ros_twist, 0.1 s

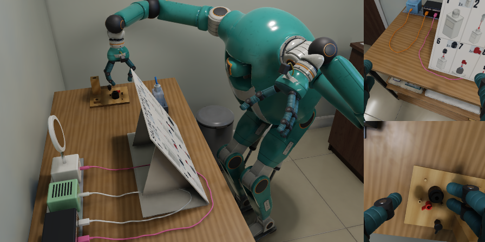R 550 -275 906, 3 4 -100, 100 -3 3, 58, tips 0 -38 146, 12 36 146, -12 37 147. L 393 434 1056, 79 4 -61, 3 -100 -3, 126, tips 0 75 145, 12 -74 147, -12 -74 147. Base. Camera 932 1006 1542, -39 -74 -55, -88 47 -2

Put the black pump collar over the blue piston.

right_twist: {linear: {x: 0.065, y: -0.099, z: -0.115}, angular: {x: -0.08, y: 0.01, z: -0.25}}
right_gripper: {position: 0.058}
right_thumb: {thumb_x: 0.000, thumb_y: 0.000, thumb_z: 0.000}
right_index: {index_x: 0.000, index_y: 0.000, index_z: 0.000}
right_middle: {middle_x: 0.000, middle_y: 0.000, middle_z: 0.000}
left_twist: {linear: {x: 0.000, y: 0.000, z: 0.000}, angular: {x: 0.00, y: 0.00, z: 0.00}}
left_gripper: {position: 0.126}
left_thumb: {thumb_x: 0.000, thumb_y: 0.000, thumb_z: 0.000}
left_index: {index_x: 0.000, index_y: 0.000, index_z: 0.000}
left_middle: {middle_x: 0.000, middle_y: 0.000, middle_z: 0.000}
cmd_vel: {linear: {x: 0.000, y: 0.000}, angular: {z: 0.00}}
